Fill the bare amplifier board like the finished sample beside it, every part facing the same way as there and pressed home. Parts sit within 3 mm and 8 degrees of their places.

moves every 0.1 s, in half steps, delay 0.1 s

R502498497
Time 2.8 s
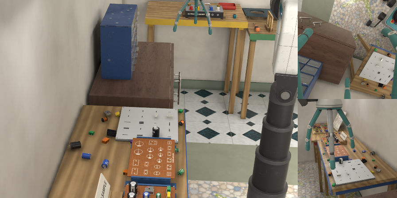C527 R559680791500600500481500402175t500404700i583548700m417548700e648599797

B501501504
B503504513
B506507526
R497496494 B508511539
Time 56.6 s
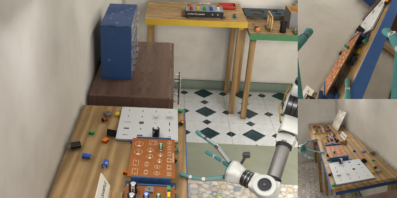C527 R551747620423495563501600510175t500404699i584548700m417548700e646705640

hold
hold
R492498498
R480498498
R468498500
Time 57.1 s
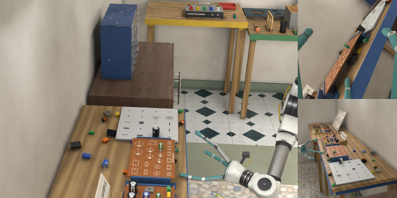C527 R551747620422495563501599510175t500404699i584548700m417548700e646705640

R459498500500498500500
R453496501
R451498502
R449498501
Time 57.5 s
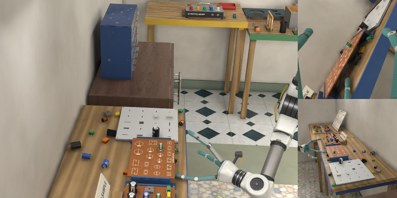C527 R543747620422495562501599510175t500404699i584548700m417548700e642705639

R449498501
R449498501
R449496501
R450496499500500500500
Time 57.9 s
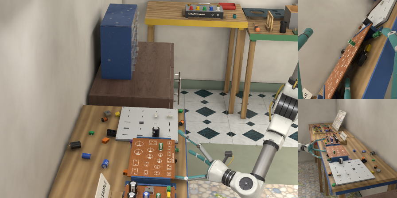C527 R534747621422494562501599510175t500404699i584548700m417548700e636704637

R450496499
R452498500
R453498501
R461498501
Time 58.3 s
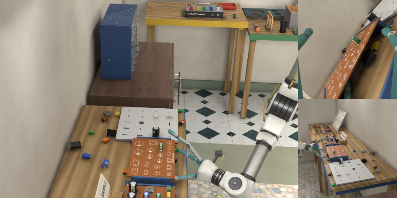C527 R525747621422494562501599510175t500404699i584548700m417548700e631702633

R466496499
R475496500
R481496501
hold
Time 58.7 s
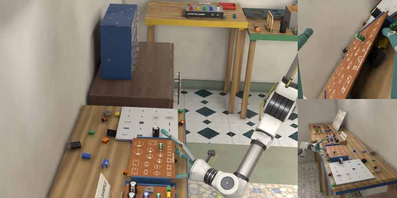C527 R519747621422494562501599510175t500404699i584548700m417548700e626701631

hold
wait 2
R501498503
R501498510
R502498517
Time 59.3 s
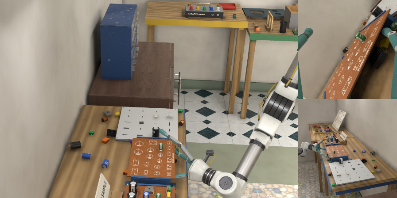C527 R518747621422495562501599510175t500404699i584548700m417548700e625701630

R504496521
R509496521
R517498519
R523498513
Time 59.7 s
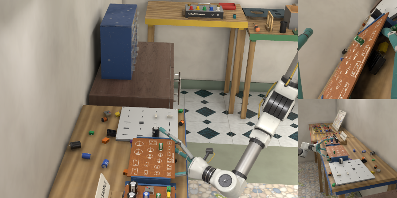C527 R519747625422495562501599510175t500404699i584548700m417548700e626701634

R528498507
R531496499
R533498498
R533496498
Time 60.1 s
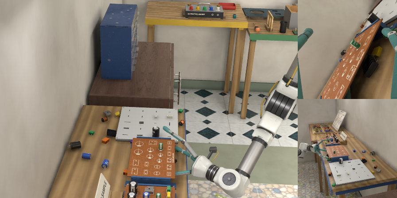C527 R523747626422495562501599510175t500404699i584548700m417548700e629702637

R533498498
R533498498
R532498495
R531496497
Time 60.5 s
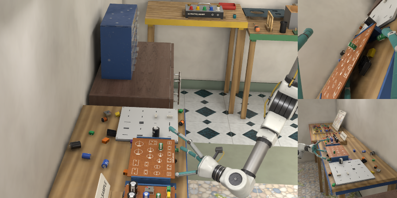C527 R528747626422495562501599510175t500404699i584548700m417548700e633703639

R533498498
R533498498
R531498497
R531498497
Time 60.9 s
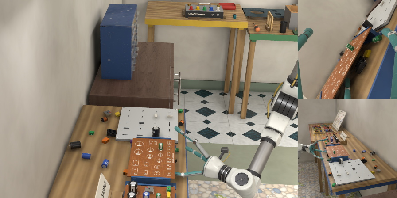C527 R533747626422495562501599510175t500404699i584548700m417548700e636704641

R530498496
R527498497
R523498497
R517498498
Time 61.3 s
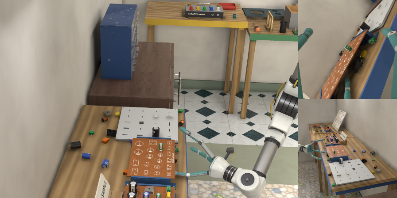C527 R538747626422495562501599510175t500404699i584548700m417548700e639704642

R513498498
R506498494
R502498488
R505496482
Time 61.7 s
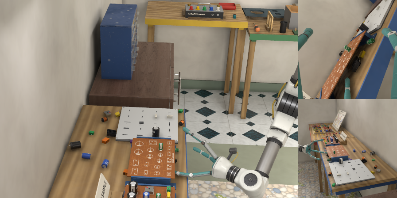C527 R540747626422495562501599510175t500404699i584548700m417548700e641704643

R514496480
R526498478
R535498474
R537498475
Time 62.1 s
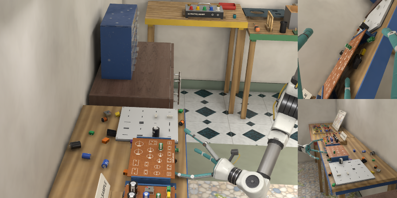C527 R542747623422495562501599510175t500404699i584548700m417548700e641705641

R533498478
R529498482
R522498485
hold
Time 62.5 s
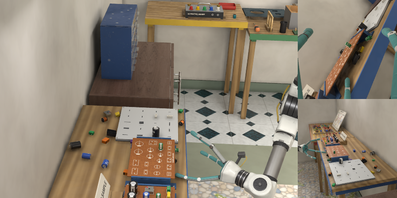C527 R547747619422495562501599510175t500404699i584548700m417548700e644705639

R507498495
R504498498
hold
hold
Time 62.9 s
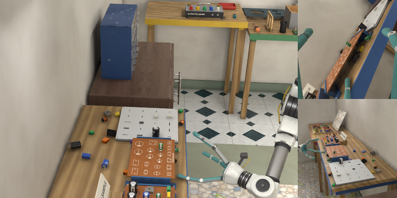C527 R549747618422495562501599510175t500404699i584548700m417548700e645705638

R513486501498500495500
R525476505495500488500
R526468515491500474500
R518464524485500462500e535496573
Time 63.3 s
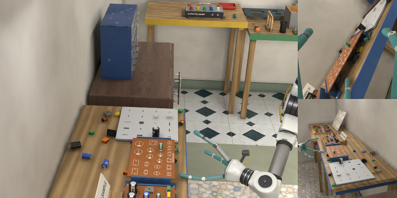C527 R551745618422499562506599508175t500404699i584548700m417548700e647705641

R504462534481498448500
R493462540476496441500
R483468546475494435500
R479470550474492437500
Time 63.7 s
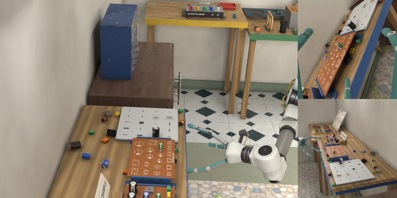C527 R552742625426531560536593497175t500404699i584548700m417548700e653704653

R473476551474488437500
R469480554471486438500
R467486555471484438500
R467492555469484437500
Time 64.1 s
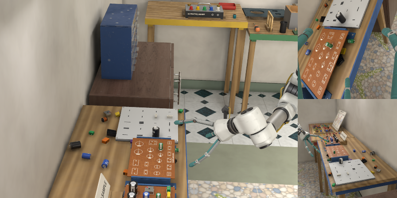C527 R548741633441565547569572487175t500404699i584548700m417549700e653702663

R466498552468482438500
R465502549467482440500
R469508542468482447500
R473512535471484454500
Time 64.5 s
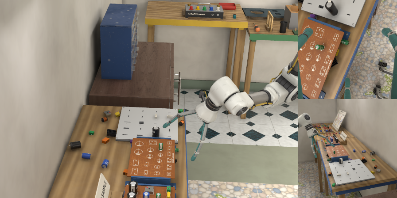C527 R543743642465590528590540484175t500404699i584548700m417549700e643699669

R479518525478488467500
R481520517483492477500
R491516508
hold
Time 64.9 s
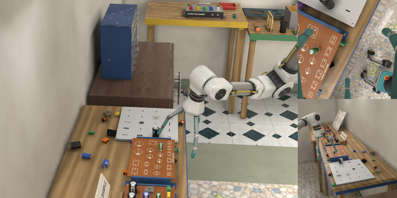C527 R540747645482597514597519487175t500404699i584548700m417548700e634696672

hold
R501498498500500500500
hold
hold
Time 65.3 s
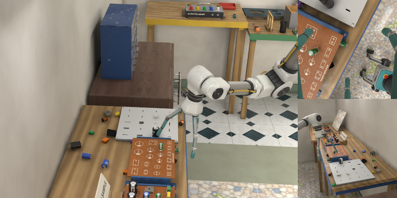C527 R540748646483598513598518487175t500404699i584548700m417548700e633695672

Rt500506500i497498499m504497500
Rt500523505i483490505m519488506
Rt500528506i475486507m524486507
Rt500528504i475486505m525486505
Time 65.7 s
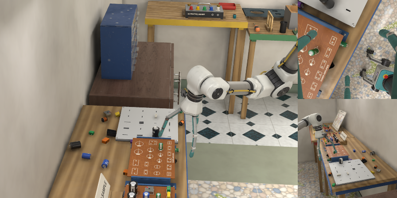C527 R540748646484598513598518487153t500419703i574542702m428541703e633695672

Rt500528502i475486503m525486503
Rt500528500i475486501m525486501
Rt500528499i476486500m522487500
Rt500528497i482489498m516491498
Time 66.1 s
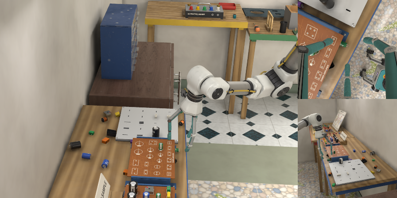C527 R540748646484598513598518487078t500457706i541524707m461523708e633695672

Rt500527495i488493497m510494497
Rt500527493i491495496m507495496
Rt500526491i492496496m507496496
Rt500525490i493496496m507496496
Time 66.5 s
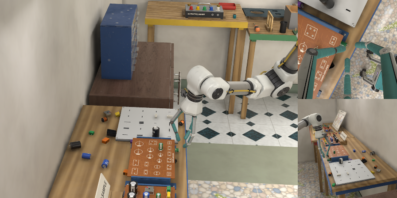C527 R540748646484598513598518487028t500493699i523513703m476514703e633695672

Rt500524488m506497497
Rt500523487
Rt500520486
Rt500521484
